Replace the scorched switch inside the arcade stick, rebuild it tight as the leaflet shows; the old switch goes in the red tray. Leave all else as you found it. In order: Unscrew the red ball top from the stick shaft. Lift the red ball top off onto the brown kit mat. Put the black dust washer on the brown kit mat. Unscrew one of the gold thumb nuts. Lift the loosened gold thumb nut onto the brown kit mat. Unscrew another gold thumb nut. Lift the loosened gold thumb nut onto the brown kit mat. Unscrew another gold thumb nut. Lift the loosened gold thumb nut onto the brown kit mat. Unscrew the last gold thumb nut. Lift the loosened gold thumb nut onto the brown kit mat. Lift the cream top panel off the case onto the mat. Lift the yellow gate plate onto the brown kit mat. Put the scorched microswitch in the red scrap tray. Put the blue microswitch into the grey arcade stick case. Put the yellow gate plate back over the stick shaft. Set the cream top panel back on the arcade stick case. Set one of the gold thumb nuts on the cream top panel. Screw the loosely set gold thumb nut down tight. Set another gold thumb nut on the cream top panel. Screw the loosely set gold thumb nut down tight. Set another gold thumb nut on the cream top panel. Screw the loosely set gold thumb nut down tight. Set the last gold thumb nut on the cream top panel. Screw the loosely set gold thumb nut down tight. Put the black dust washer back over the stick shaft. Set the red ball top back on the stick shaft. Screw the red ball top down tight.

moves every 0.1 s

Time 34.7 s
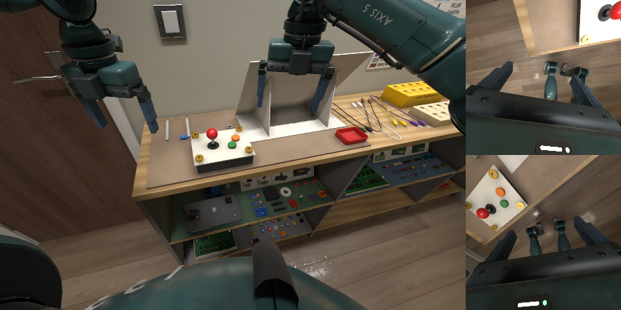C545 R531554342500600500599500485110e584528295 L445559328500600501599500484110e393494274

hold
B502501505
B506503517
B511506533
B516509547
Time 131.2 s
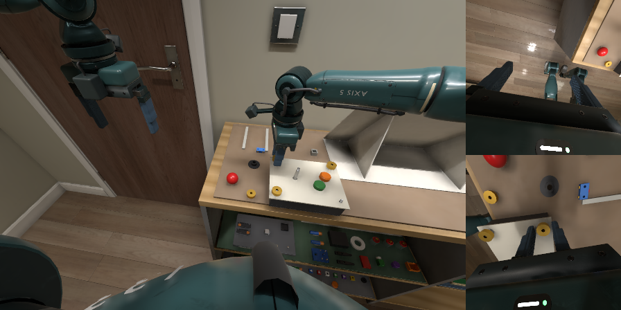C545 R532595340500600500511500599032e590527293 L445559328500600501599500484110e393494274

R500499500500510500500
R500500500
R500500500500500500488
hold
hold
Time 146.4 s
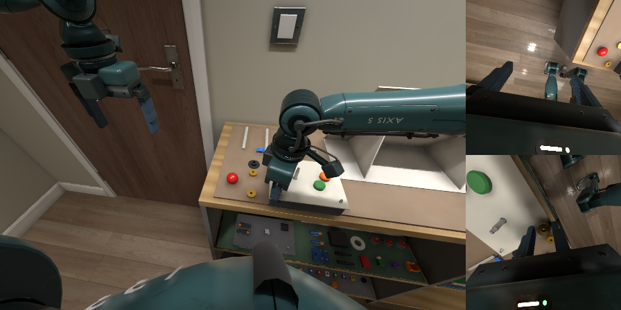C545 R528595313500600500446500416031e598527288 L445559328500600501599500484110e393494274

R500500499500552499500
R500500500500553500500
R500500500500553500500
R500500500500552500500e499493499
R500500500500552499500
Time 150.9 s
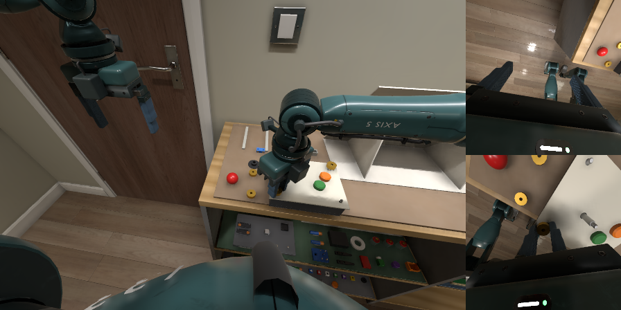C545 R528595312500600500575500566024e599532289 L445559328500600501599500484110e393494274

R500500500500489500500
hold
hold
R500500500500500500515
R500500500500500500508
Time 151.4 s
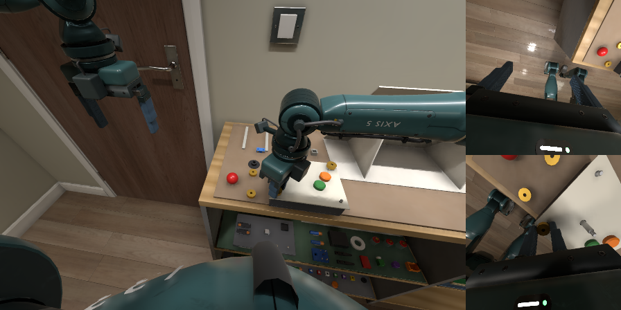C545 R528595312500600500569500573024e599532289 L445559328500600501599500484110e393494274

hold
hold
R500500500500504500500
R500500500500523500500
R500500500500542500500
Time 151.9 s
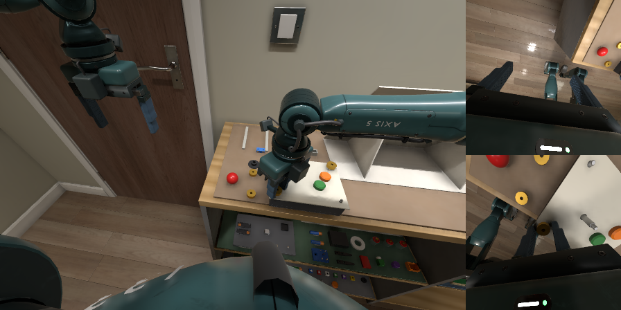C545 R528595312500600500584500554032e599532289 L445559328500600501599500484110e393494274

R500500500500551500500
R500500500500553500500
R500500500500553500500e498494500
R500500500500552499500
R500500500500552499500
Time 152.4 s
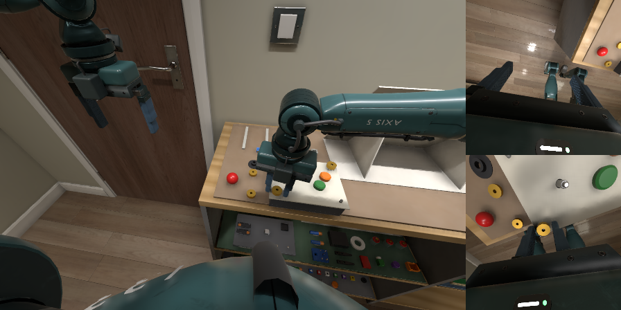C545 R528595312501600500591500459032e599530289 L445559328500600501599500484110e393494274

R500500500500553500500
R500500500500553500500
R500500500500552500500
R500500500500552500500e500494499
R500500500500553500500
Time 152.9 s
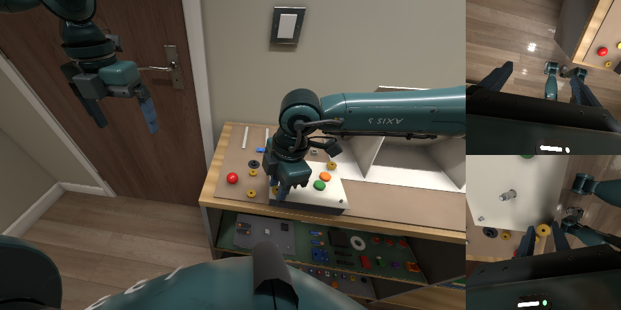C545 R528595312500600500514500401032e599529288 L445559328500600501599500484110e393494274

R500500500500553500500
R500500500500552500500
R500500500500552499500
R500500500500553499500e498493500
R500500500500553500500
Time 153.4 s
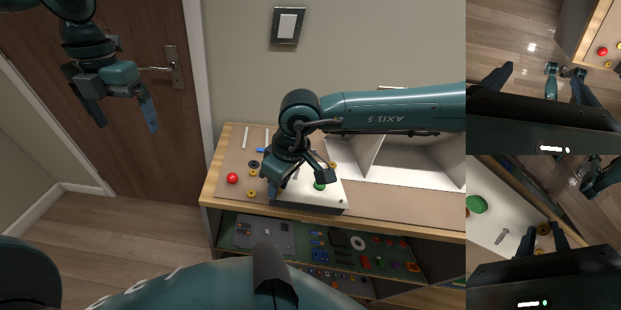C545 R528595312500600500430500428032e598527288 L445559328500600501599500484110e393494274

R500500500500552500500
R500500500500552500500
R500500500500553500500e498492499
R500500500500553499500
R500499500499552499500
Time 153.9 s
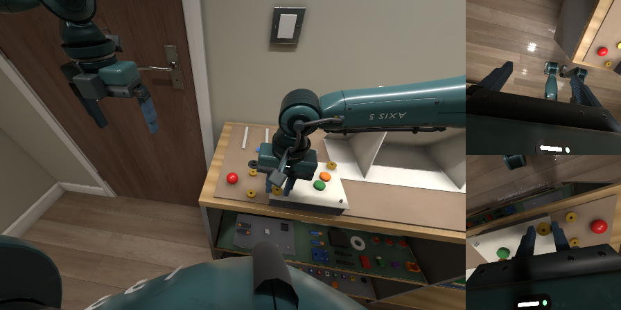C545 R528595312500600500405500530032e597523288 L445559328500600501599500484110e393494274

R500500500500553500500
R500500500500553500500
R500500500500552500500
R500500500500549499500
R500500500500530499500e497493500
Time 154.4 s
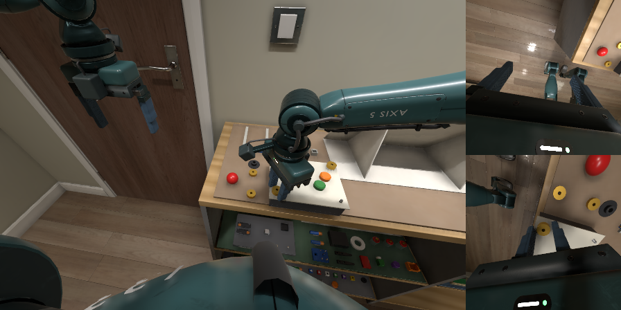C545 R528595312500600500468500595032e597521288 L445559328500600501599500484110e393494274

R500500500500510500500
hold
R500500500500500500488
R500500500
hold
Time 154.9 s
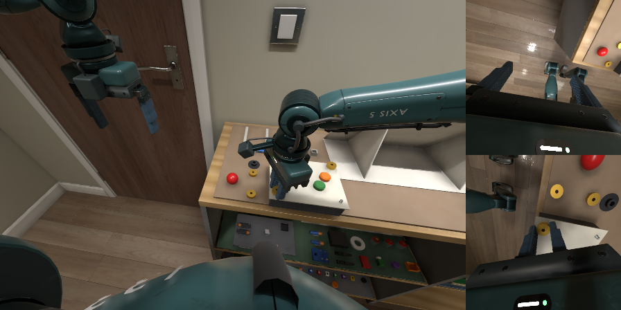C545 R528595312500600500472500596024e596520288 L445559328500600501599500484110e393494274

hold
R500500500500496500500
R500500500500477500494
R500500500500458501500
R500500500500450501500
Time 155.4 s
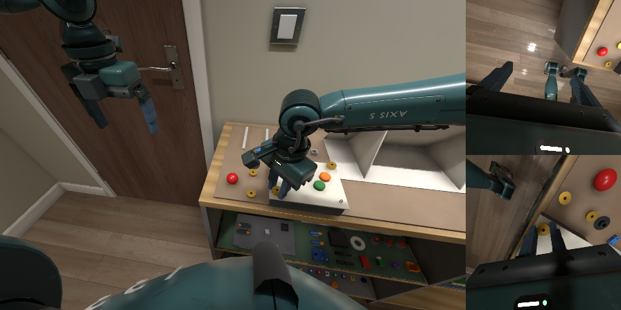C545 R528595312500600500434500575024e597522288 L445559328500600501599500484110e393494274

R500500500500448500500
R500500500500447500500
R500500500500447500500e501503500
R500500500500448501500
R500500500500447501500
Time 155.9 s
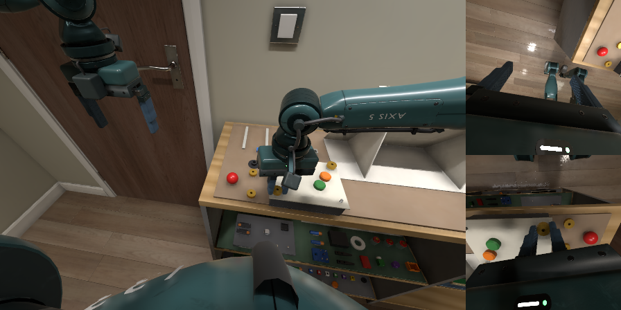C545 R528595312500600500401500485024e598524288 L445559328500600501599500484110e393494274

R500500500500447501500
R500500500500447501500
R500500500500448501500e501502500
R500500500500448501500
R500500500500447500500
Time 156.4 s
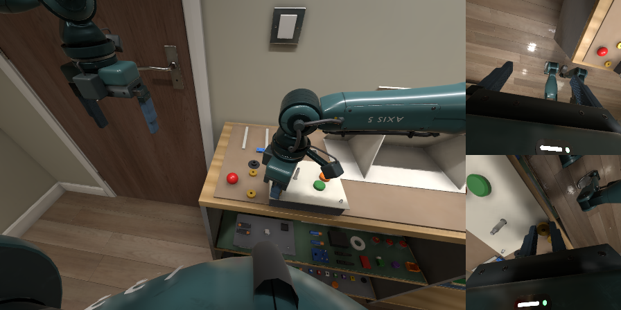C545 R528595312500600500460500408024e598527288 L445559328500600501599500484110e393494274

R500500500500447500500
R500500500500447501500
R500500500500447501500
R500500500500447501500e500501500
R500500500500448500500
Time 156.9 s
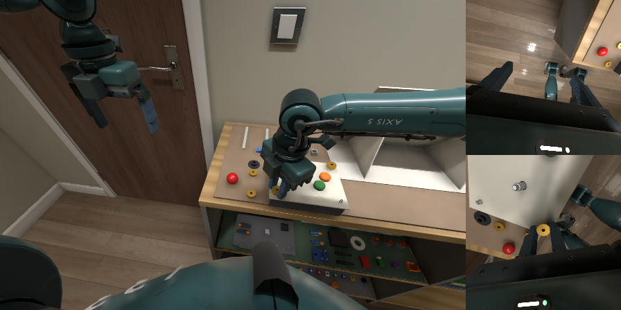C545 R528595312500600500557500418024e599530288 L445559328500600501599500484110e393494274

R500500500500448500500
R500500500500447501500
R500500500500447501500
R500500500500448500500
R500500500500447500500e500500500
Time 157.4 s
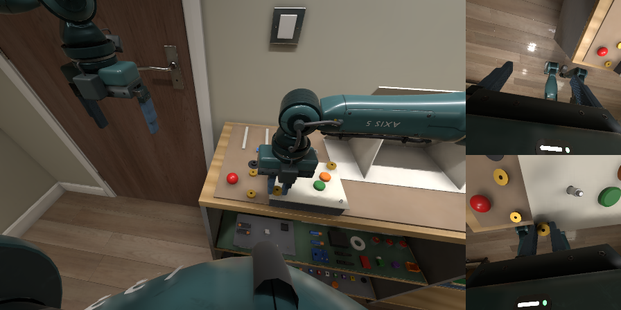C545 R528595312500600500600500503024e599532289 L445559328500600501599500484110e393494274

R500500500500447501500
R500500500500447501500
R500500500500451500500
R500500500500470500500
R500500500500490500500
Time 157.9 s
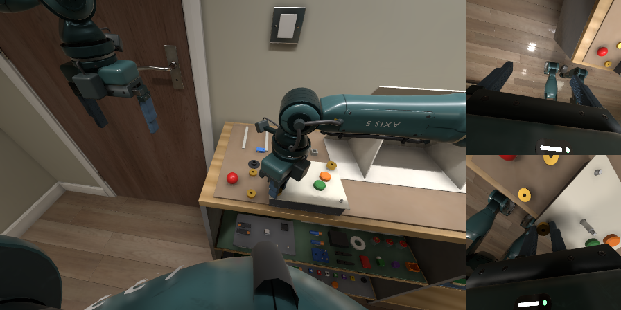C545 R528594312500600500570500572024e599533289 L445559328500600501599500484110e393494274

hold
hold
R500500500500500500515
R500500500500500500508
hold
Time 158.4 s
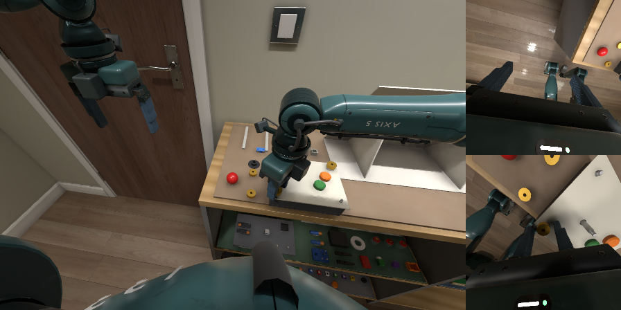C545 R528595312500600500569500572034e599533289 L445559328500600501599500484110e393494274

hold
hold
hold
R500500500500512500500
R500500500500533500500e499496500
R500500500500548500500
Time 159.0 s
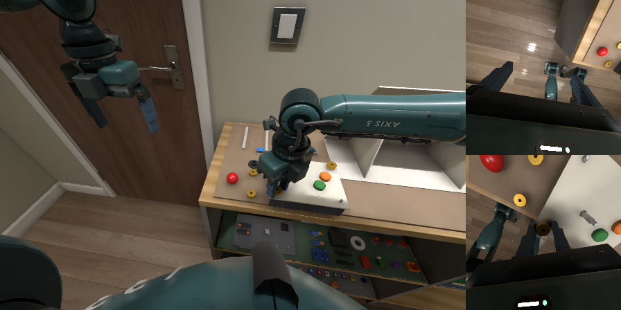C545 R528595312500600500584500554032e599533289 L445559328500600501599500484110e393494274

R500500500500552500500
R500500500500553500500
R500500500500553499500e499495500
R500500500500552499500
R500500500500552500500
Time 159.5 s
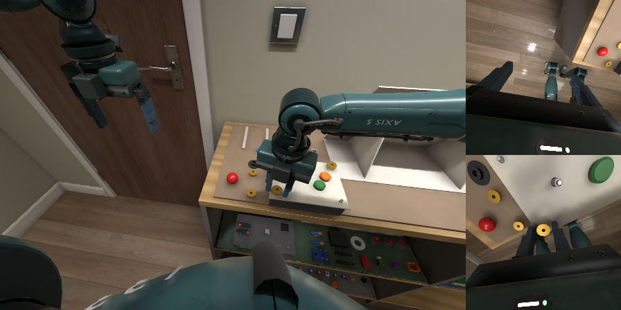C545 R528595312500600500591500459032e599531289 L445559328500600501599500484110e393494274

R500500500500553500500
R500500500500553500500e498494500
R500500500500553500500
R500500500500552500500
R500500500500552500500
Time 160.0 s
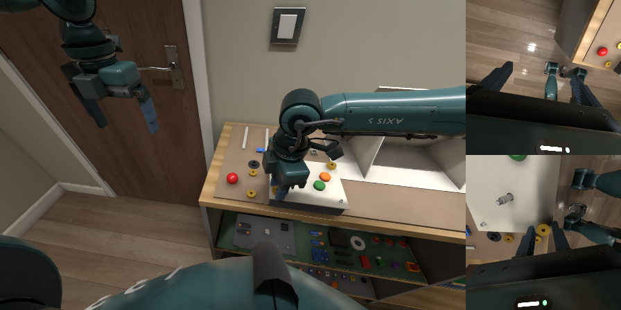C545 R528595312500600500514500401032e599529288 L445559328500600501599500484110e393494274

R500500500500553499500
R500500500500553499500e498493500
R500500500500552500500
R500500500500552500500
R500500500500553500500
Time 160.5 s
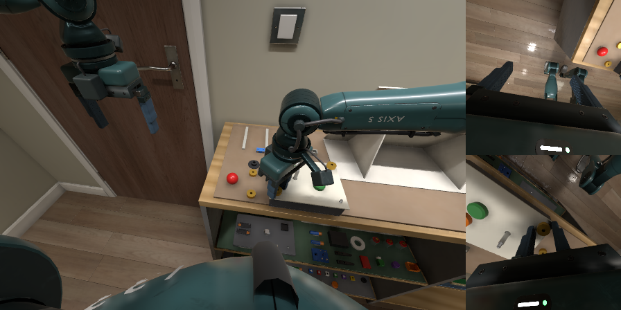C545 R528595313500600500417500444032e598527288 L445559328500600501599500484110e393494274

R500500500500553500500e499493499
R500500500500553499500
R500500500500553499500
R500500500500552500500
R500500500500552500500
